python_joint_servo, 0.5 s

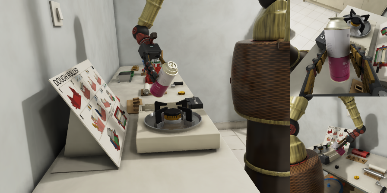R joints -14 34 38 78 42 69 19, 456 283 170, -56 50 -65, 60 79 9, 66. Torso joints 342. Base. Camera 58 1249 371, 43 -86 -27, -90 -43 -7
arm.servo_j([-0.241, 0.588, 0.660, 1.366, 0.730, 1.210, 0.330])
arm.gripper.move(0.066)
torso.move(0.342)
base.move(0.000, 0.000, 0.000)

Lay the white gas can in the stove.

arm.servo_j([-0.401, 0.506, 0.652, 1.391, 0.546, 1.075, 0.325])
arm.gripper.move(0.056)
